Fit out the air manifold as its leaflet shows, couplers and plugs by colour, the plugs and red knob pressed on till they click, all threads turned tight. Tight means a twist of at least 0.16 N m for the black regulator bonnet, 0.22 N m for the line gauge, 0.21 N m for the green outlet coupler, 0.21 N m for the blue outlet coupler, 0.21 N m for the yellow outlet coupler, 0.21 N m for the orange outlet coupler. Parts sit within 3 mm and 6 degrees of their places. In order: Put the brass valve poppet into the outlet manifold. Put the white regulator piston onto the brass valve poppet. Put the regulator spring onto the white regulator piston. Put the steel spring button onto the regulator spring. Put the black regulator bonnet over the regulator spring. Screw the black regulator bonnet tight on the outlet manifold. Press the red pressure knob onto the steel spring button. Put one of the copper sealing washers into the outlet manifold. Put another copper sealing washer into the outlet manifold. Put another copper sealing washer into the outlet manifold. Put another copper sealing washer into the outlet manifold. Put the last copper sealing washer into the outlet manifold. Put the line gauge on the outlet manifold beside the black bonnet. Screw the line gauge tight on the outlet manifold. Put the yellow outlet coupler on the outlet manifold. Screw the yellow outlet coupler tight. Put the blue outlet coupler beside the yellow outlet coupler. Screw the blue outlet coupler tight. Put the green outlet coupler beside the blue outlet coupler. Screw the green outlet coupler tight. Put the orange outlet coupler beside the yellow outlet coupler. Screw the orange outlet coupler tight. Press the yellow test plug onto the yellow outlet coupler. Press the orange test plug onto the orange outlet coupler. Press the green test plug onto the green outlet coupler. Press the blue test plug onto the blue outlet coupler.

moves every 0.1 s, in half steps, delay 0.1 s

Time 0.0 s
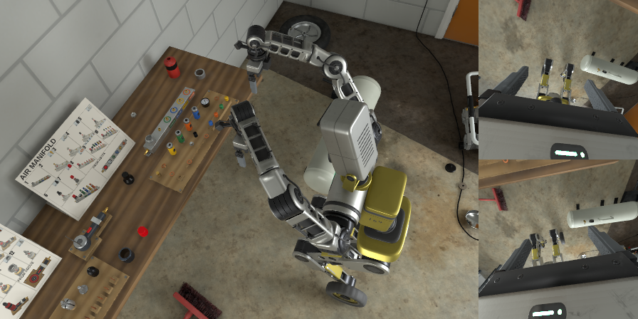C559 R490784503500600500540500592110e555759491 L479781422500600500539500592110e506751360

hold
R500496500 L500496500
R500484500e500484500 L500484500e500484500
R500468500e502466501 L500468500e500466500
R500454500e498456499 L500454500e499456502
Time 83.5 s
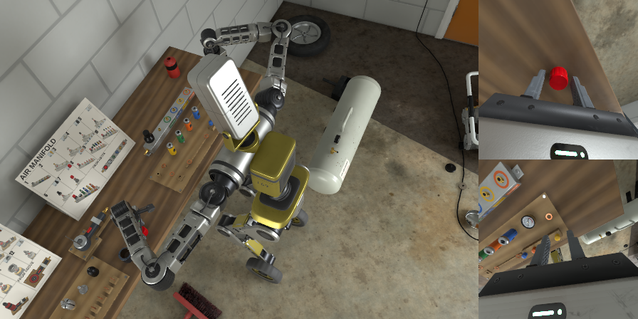C559 R441821548500600500573500568033e513774554 L363855381500600500524500403050e405791323

L500500500500500500460
L500500500500500500490
L500500500500500500490
L500500500500500500490
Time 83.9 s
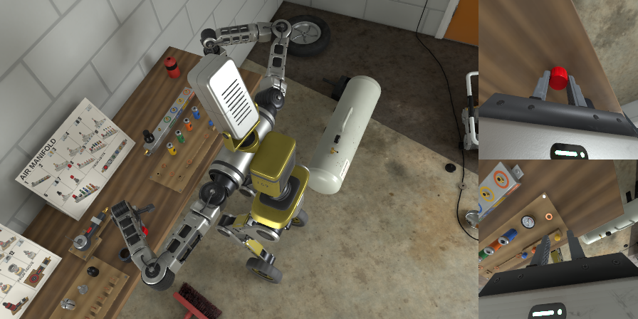C559 R441821548500600500573500568033e513774554 L363855381500600500524500403032e405791323

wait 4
L499482502500496500500
L500462509500490500500
L500452538500488500500
L500452568500488500500
L497456589500486500500e437472554
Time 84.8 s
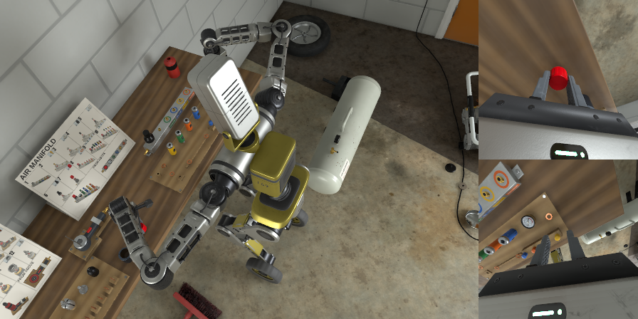C559 R441821548500600500573500568033e513774554 L363847387500600501530501405032e400789327

L498462597500484500500e433466566
L499466599500486500500
L499468602501486498500
L499470602501486498500
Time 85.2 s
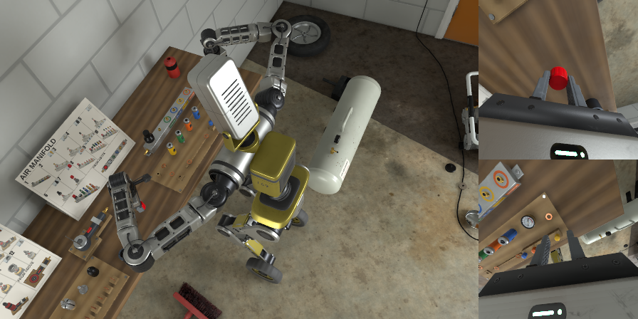C559 R441822548500600500573500568033e513774554 L363839408500600500541500409032e385782343

L499472602500486500500
L498472601502486501500
L497474603502486501500e468472592
L498474604502486501500e475472596
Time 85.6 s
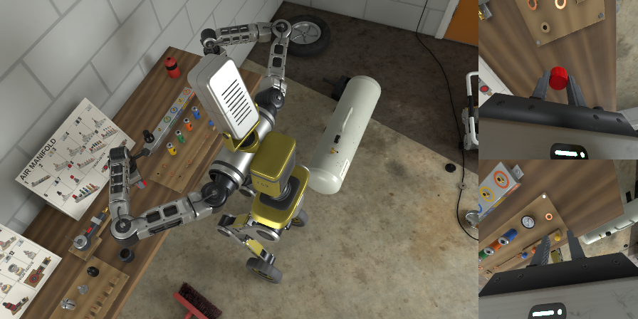C559 R441821548500600500573500568033e513774554 L363833431500600500551500414032e376777363

L498474604500486500500e482478597
L499478602500486500500e488484603
L498480604502486501500e496486600
L498480604502486501500e504488602
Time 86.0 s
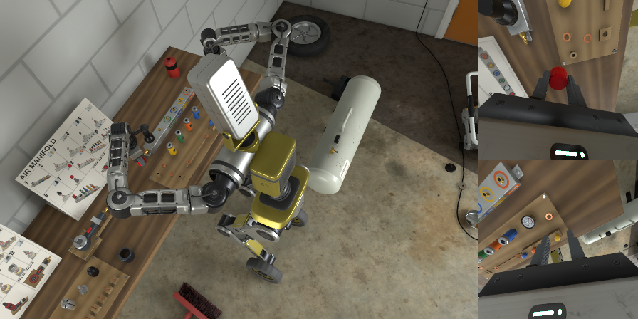C559 R441821548500600500573500568033e513774554 L363827453501600499560499420032e374773385

L498480604502486501500e511490606
L498484601502486501500
L498488592502486501500
L499494570502488501500
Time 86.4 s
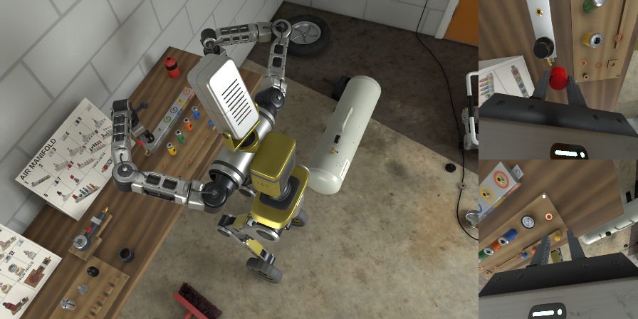C559 R441821548500600500573500568033e513774554 L363823476501600500568499427032e378772408

L498500546501492503500
L498502521
L497502505500498500500
hold
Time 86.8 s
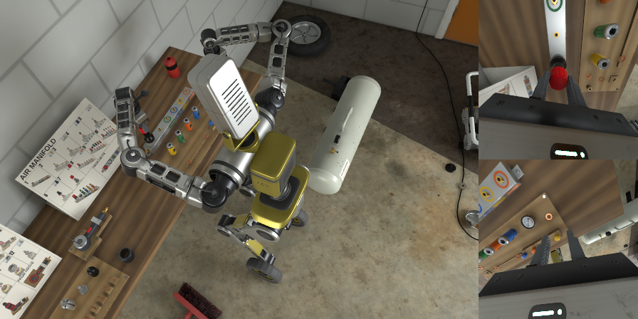C559 R441822548500600500573500568033e513774554 L363823484500600500572500430032e380773414

hold
hold
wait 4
L500506500
L503510499
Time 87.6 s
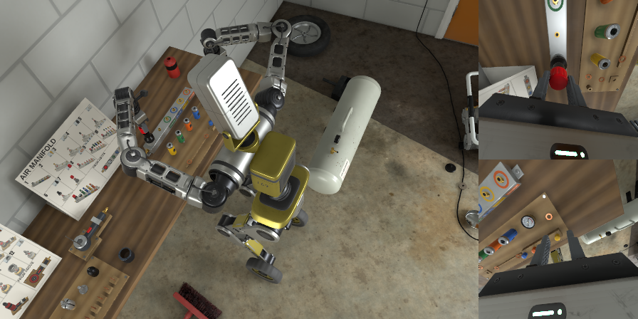C559 R441821548500600500573500568033e513774554 L362823484500600500572500431032e380773414

L503514499
L500518500
L498522499
L500524500
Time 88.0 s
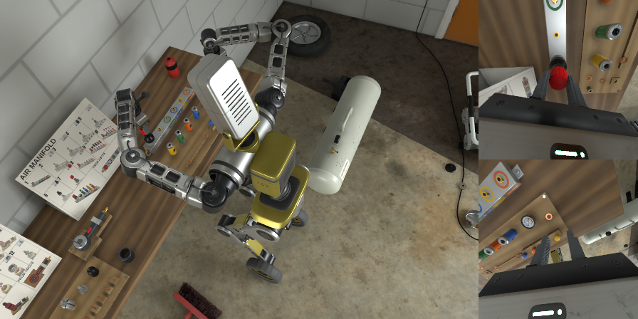C559 R441821548500600500573500568033e513774554 L363827484500600500572500431032e379775414

L500526500
L500524500e498506499
L500522500e499502502
L500518500
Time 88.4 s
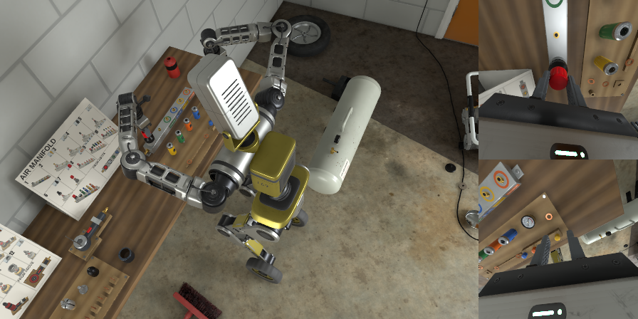C559 R441821548500600500573500568033e513774554 L363832484500600500572500431032e379776414

L500520500
L500526500
hold
L500522500
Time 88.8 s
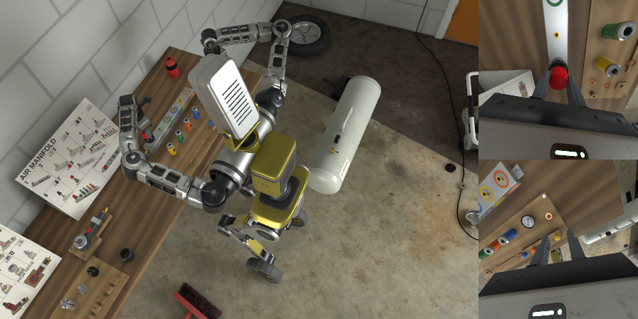C559 R441821548500600500573500568033e513774554 L362833484499600501572501431032e379777414

L500510500
L500496500
L500492500
hold
hold
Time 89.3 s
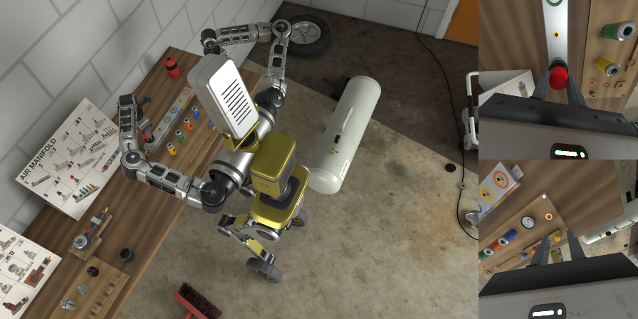C559 R441822548500600500573500568033e513774554 L362833484500600500572500431032e379777414

hold
L502492501500500500512
hold
hold
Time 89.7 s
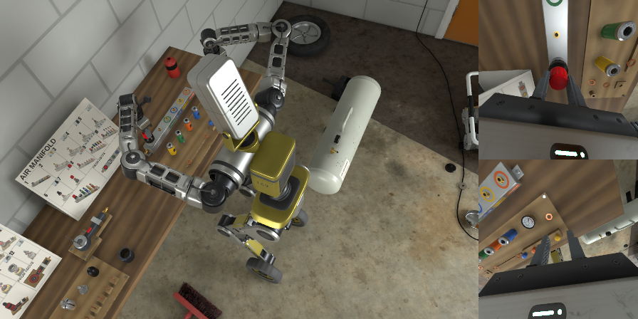C559 R441821548500600500573500568033e513774554 L363832484500600500572500431044e379776414

hold
hold
hold
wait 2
R489506478 L498482499500486500500
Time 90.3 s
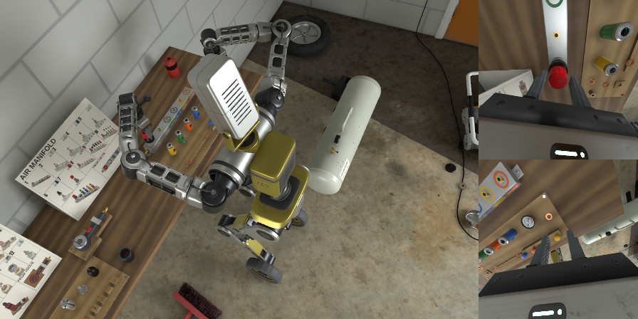C559 R441821548500600500573500568033e513774554 L363832484500600500572500431044e379776414

R476512453 L498462495500468500525
R462518427 L497456469500456500500
R454522412 L493464437500450500500e486470433
R449524404 L488472412500448500500e483470409
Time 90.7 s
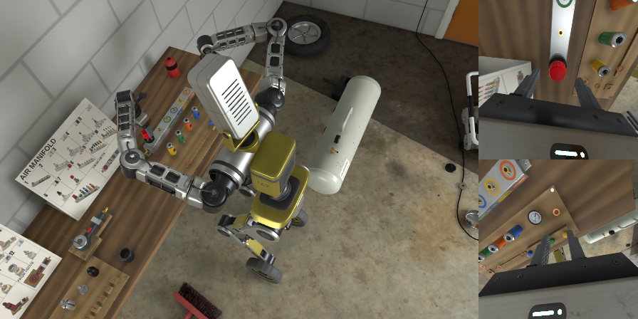C559 R435825536500600500573500568033e503769554 L362824480500600500587500451069e378771407

R450524403 L489480399501446498500
R450526403e409464478 L486486395501446498500
R450526403e404466471 L487490393500448500500
R450524403e401476465 L487492393498448499500
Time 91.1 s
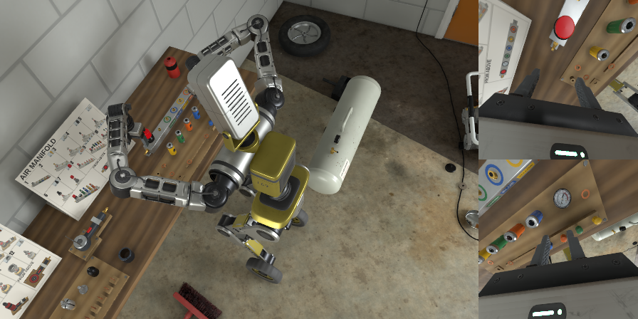C559 R424830515500600501573499568033e483761550 L359820458500600501599501489069e375768384

R449524404e400484457 L487494393498446499500
R449526404e401490451 L487496393498446499500
R449526402e402494442 L487496393498448499500
R448526403e406504438 L487498393500448500500
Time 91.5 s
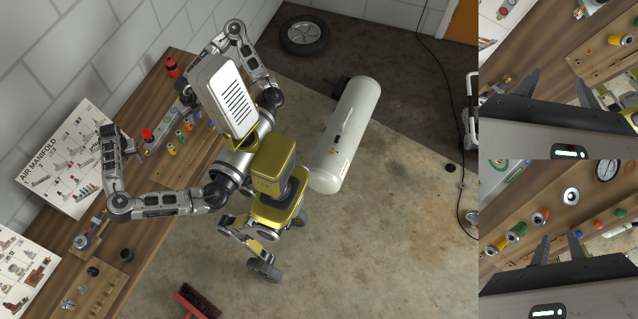C559 R413836494500600500573499568033e460758539 L356819434499600500596501529069e378768363

R449526404e414508433 L487500393500448500500
R449526404e419512427 L486502395499448497500
R449528404e425516423 L488504396499446497500
R449530404e432524420 L489506399498446499500
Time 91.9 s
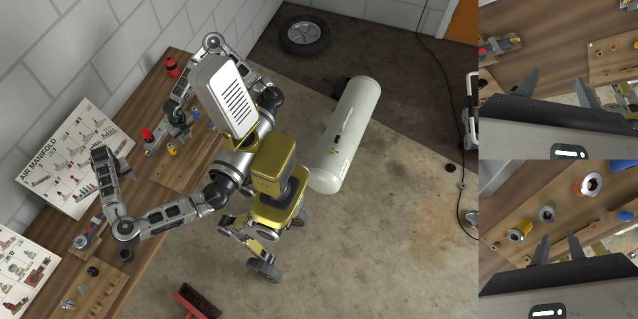C559 R402842473500600500573499568033e442761523 L353819411500600500576500564069e386773344

R451528405e438528417 L490508406499450502500
R452530408e447532417 L492510427500460500500
R454530416e455534419 L494510456500470500500
R465528438 L497508480498484499500
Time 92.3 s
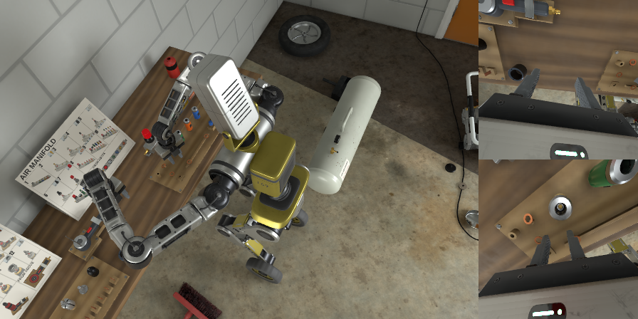C559 R392848453501600500573499568033e430768505 L351821393500600501550499587069e393778334

R476520460
R487510482 L500500500
R496504495
L500500500
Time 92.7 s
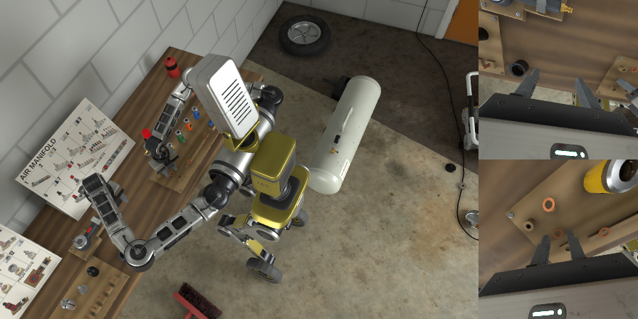C559 R388852445500600500573500568033e428771499 L351822392500600500546500589069e393778334

hold
hold
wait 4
R500508500
R500516500
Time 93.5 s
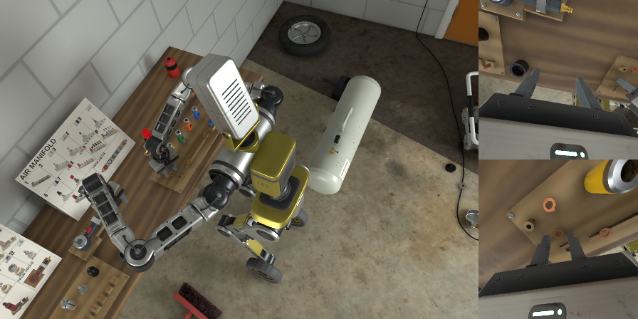C559 R388852445500600500573500568033e427771500 L351822392500600500546500589069e393778334

R500520500
R500518500
hold
hold
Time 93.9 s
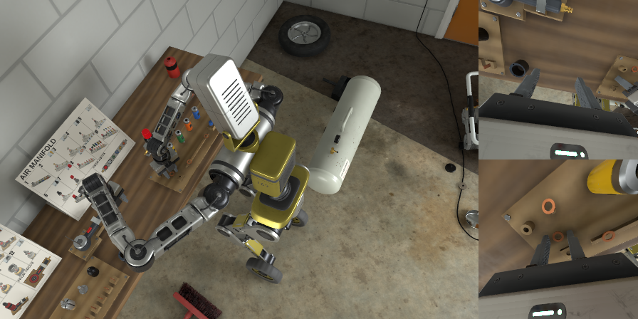C559 R388856445500600500573500568033e427773499 L351822392500600500546500589069e393778334

R500502500500500500485
hold
hold
hold
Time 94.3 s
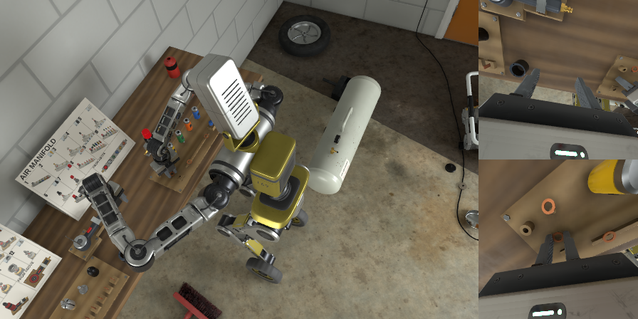C559 R388856445500600500573500568021e427773499 L351822392500600500546500589069e393778334

R500502500500500500496
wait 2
R500476500500504500500
R498448504500508500490
R493424521500512500500
R487414541500514500500
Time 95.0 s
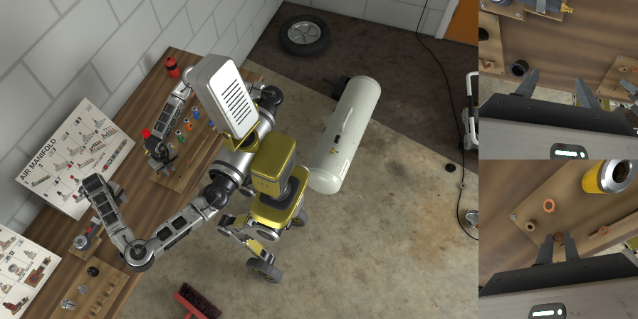C559 R387846447500600500577500564021e429768501 L351822392500600500546500589069e393778334

R479420564500516500500
R475434580500516500500
R471448591500514500500e526480544
R468460597500514500500e524486540
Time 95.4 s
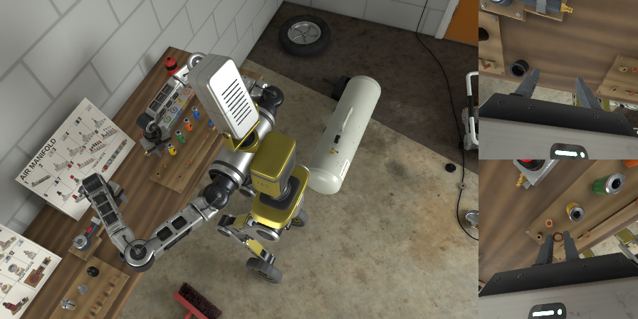C559 R382831464499600500584501555021e435762511 L351822392500600500546500589069e393778334

R468474601501514498500
R467486603501516498500
R467506603500516500500
R468526597502514501500
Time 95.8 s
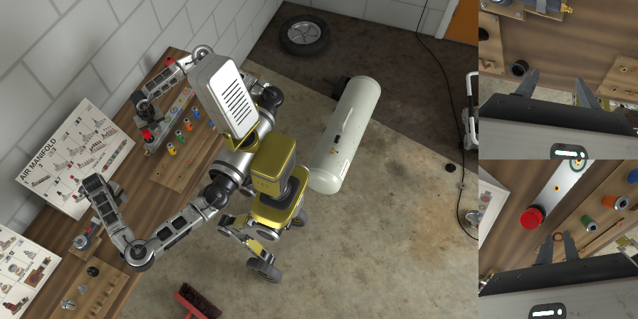C559 R375828486500600499589500545021e438763519 L351822392500600500546500589069e393778334

R475552580502514501500
R482570558500514500500
R489564533500512500500
R495548513502508501500
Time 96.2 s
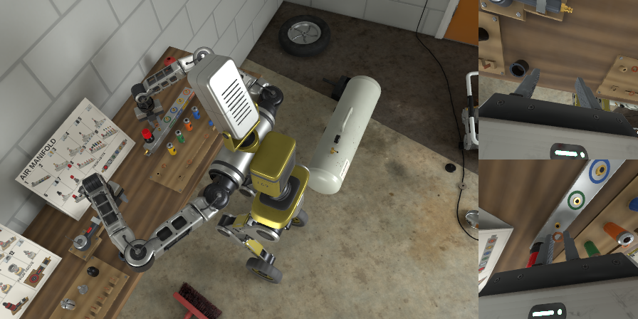C559 R371841499501600499594500535021e437772523 L351822392500600500546500589069e393778334

R499524502
hold
hold
hold
hold
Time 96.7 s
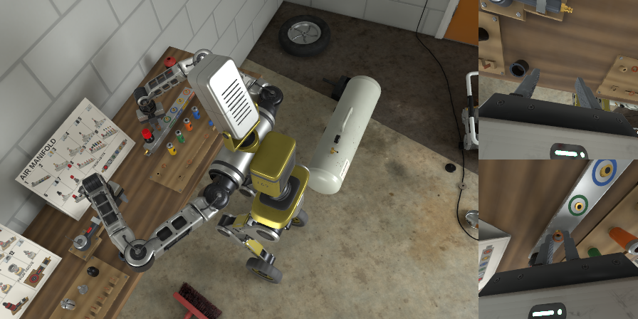C559 R371844500500600500594500534021e437773523 L351822392500600500546500589069e393778334

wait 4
R498504499
R498508499
R500514500
R500518500500502500500
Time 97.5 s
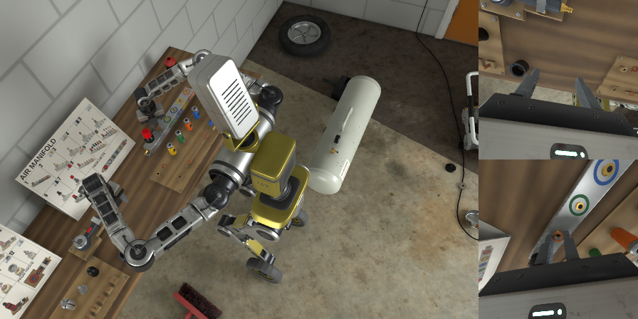C559 R370845499500600500594500534021e437774523 L351822392500600500546500589069e393778334

R500520500
R500518500
R500512500
hold
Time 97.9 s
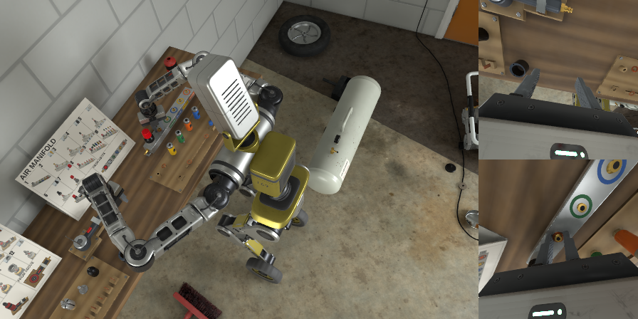C559 R370849499500600500594500533021e436776523 L351822392500600500546500589069e393778334

hold
R500500500500500500510
R500500500500500500509
hold
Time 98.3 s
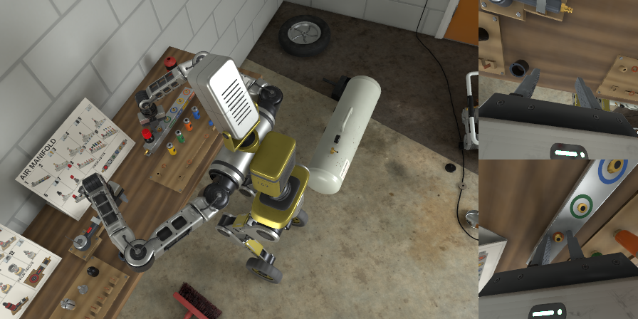C559 R370849499500600500594500533030e436776523 L351822392500600500546500589069e393778334

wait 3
R500476500
R500450500500500500503e506470497
R500422500e510456494
R500406500500496500500
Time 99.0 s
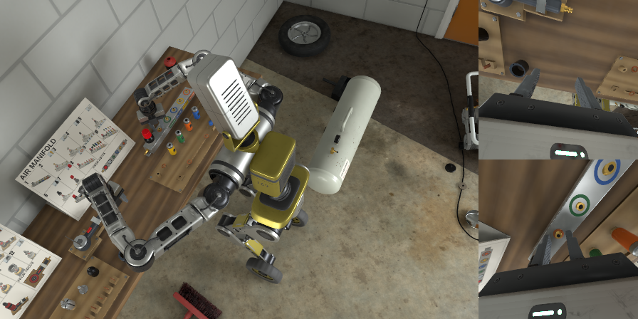C559 R371842499500600500594500533033e438770522 L351822392500600500546500589069e393778334

R500400500500486500500
R502412492498472499500
R505442466498452499500
R508476439497436496500
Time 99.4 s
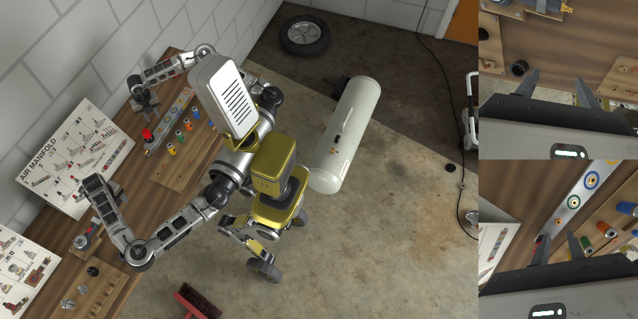C559 R371822498500600499588501548033e439763521 L351822392500600500546500589069e393778334

R511510417497424494500
R514534407493420492500
R514548407492428489500e468528458
R514554412493440487500e464534449
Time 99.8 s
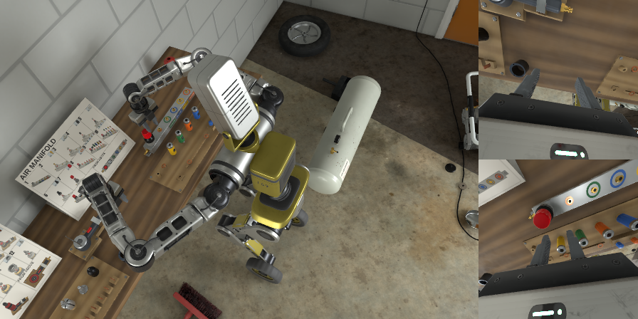C559 R373825480506600497549500587033e433768513 L351822392500600500546500589069e393778334

R512560415494460485500e465540443
R512568420494478485500
R509574432496490486500
R509574446498498487500
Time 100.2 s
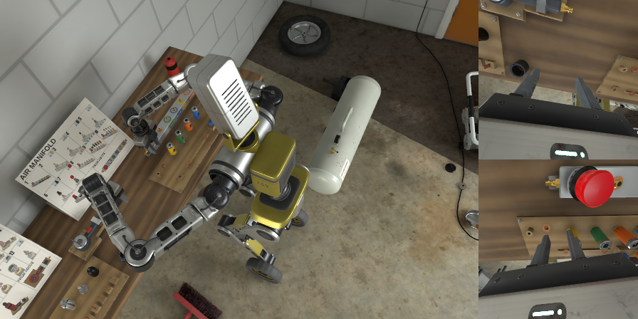C559 R376839462517598496524500597033e426778501 L351822392500600500546500589069e393778334

R504560468498500492500
R500544487498500495500
R501522498
hold
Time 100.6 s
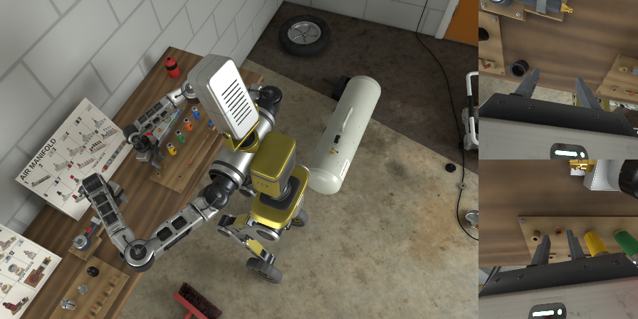C559 R377851456524597494523500597033e424785496 L351822392500600500546500589069e393778334

R500500500
hold
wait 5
R502506501
R504514502
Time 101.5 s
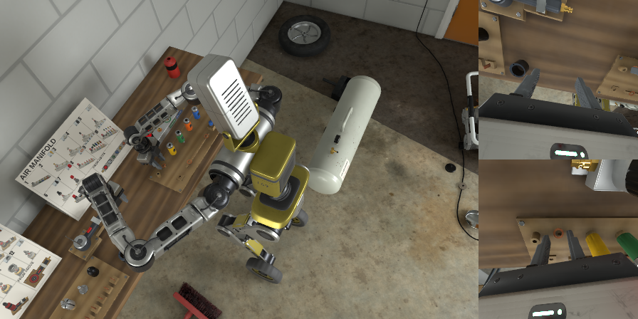C559 R377851456523597495523500597033e424785496 L351822392500600500546500589069e393778334

R504520500
R505522498
R503514499
hold
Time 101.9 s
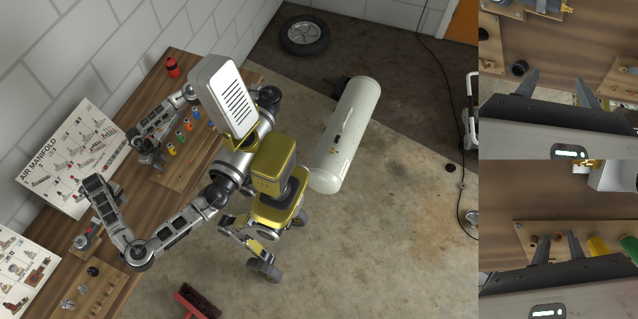C559 R378855456524597495523500597033e424787497 L351822392500600500546500589069e393778334

R500500500
R501500498500500500485
hold
R500500500
